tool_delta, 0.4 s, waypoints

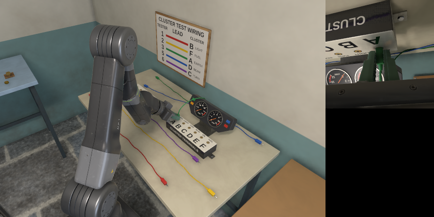R 51 694 810, 65 68 34, -46 0 89, 11. Base. Camera 761, -1 62 78, 100 2 0

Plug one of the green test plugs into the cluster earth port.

R499500495500500500517 B500500500
